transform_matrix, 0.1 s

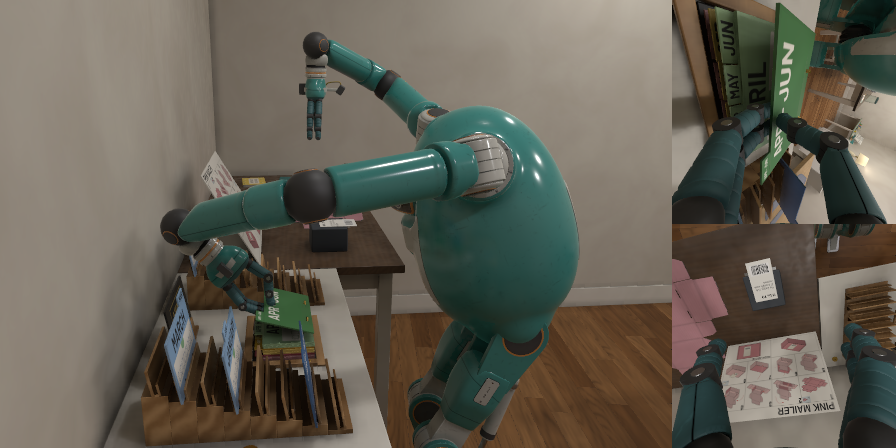R 386 -343 368, 1 0 -100, 0 100 0, 126, tips 0 -75 146, 12 74 147, -12 74 147. L 445 234 95, -72 -7 -68, -67 -14 73, 0, tips 0 -1 142, 12 -13 149, -12 -14 150. Base. Camera 285 1313 576, 2 -96 -28, -100 -3 1
right matrix: -1.000 -0.002 0.007 0.386 -0.002 1.000 -0.003 -0.343 -0.007 -0.003 -1.000 0.368; gripper: 0.126; thumb: 0.000 -0.075 0.146; index: 0.012 0.074 0.147; middle: -0.012 0.074 0.147
left matrix: 0.149 -0.672 -0.725 0.445 -0.987 -0.140 -0.073 0.234 -0.053 0.727 -0.685 0.095; gripper: 0.000; thumb: 0.000 -0.001 0.142; index: 0.012 -0.013 0.149; middle: -0.012 -0.014 0.150
base: 0.000 0.000 0.000

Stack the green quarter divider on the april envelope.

right matrix: -1.000 -0.002 0.006 0.386 -0.002 1.000 -0.003 -0.343 -0.006 -0.003 -1.000 0.367
left matrix: 0.149 -0.672 -0.725 0.444 -0.987 -0.140 -0.073 0.234 -0.053 0.727 -0.685 0.082; thumb: 0.000 -0.010 0.138; index: 0.012 0.007 0.140; middle: -0.012 0.000 0.144
